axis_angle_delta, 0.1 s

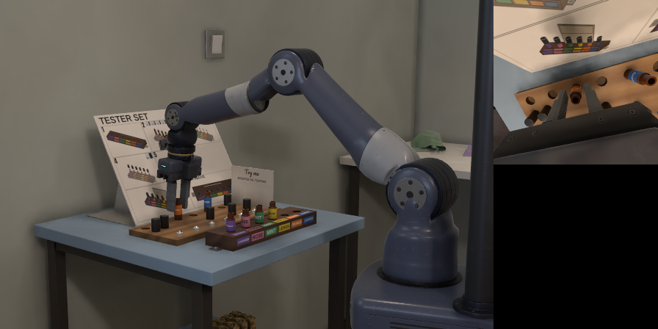R 670 -174 850, 10 -3 -99, -30 -95 0, 34. Base. Camera -87 1387 1240, 34 -93 -16, -94 -35 0

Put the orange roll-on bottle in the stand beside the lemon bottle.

position: 0.1 0.0 0.0; rotation: -0.01 0.13 -0.99 0.5; gripper: 0.0
base: 0.0 0.0 0.0
